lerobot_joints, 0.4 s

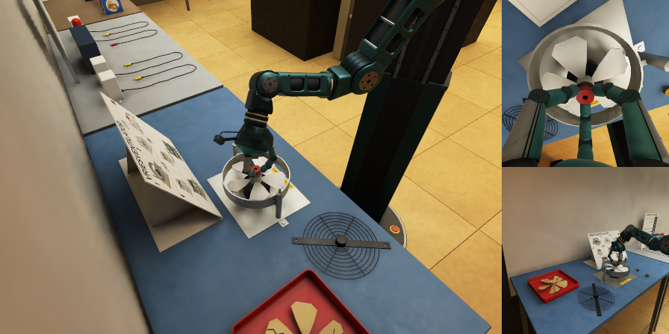R joints 43 23 79 30 -75 131, 466 -283 103, -1 0 -100, -100 -10 1, 23, tips 0 -20 152, 18 10 151, -17 10 152. Torso joints 841. Base. Camera 958 26 717, -58 -38 -72, -52 86 -4
{"j1.pos": 42.5, "j2.pos": 23.2, "j3.pos": 78.6, "j4.pos": 29.7, "j5.pos": -75.0, "j6.pos": 131.0, "grip.pos": 16, "thumb_x.pos": 0.0, "thumb_y.pos": -20.1, "thumb_z.pos": 151.7, "index_x.pos": 17.8, "index_y.pos": 10.3, "index_z.pos": 151.5, "middle_x.pos": -16.7, "middle_y.pos": 9.6, "middle_z.pos": 151.9, "t1.pos": 840.8, "forward.pos": 0.0, "left.pos": 0.0, "turn_left.pos": 0.0}

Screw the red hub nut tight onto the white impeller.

{"j1.pos": 38.5, "j2.pos": 19.8, "j3.pos": 83.7, "j4.pos": 11.3, "j5.pos": -65.2, "j6.pos": 162.3, "grip.pos": 7, "thumb_x.pos": 0.0, "thumb_y.pos": -20.2, "thumb_z.pos": 151.7, "index_x.pos": 17.9, "index_y.pos": 10.3, "index_z.pos": 151.6, "middle_x.pos": -16.7, "middle_y.pos": 9.7, "middle_z.pos": 152.0, "t1.pos": 840.7, "forward.pos": -0.1, "left.pos": 0.0, "turn_left.pos": 0.0}
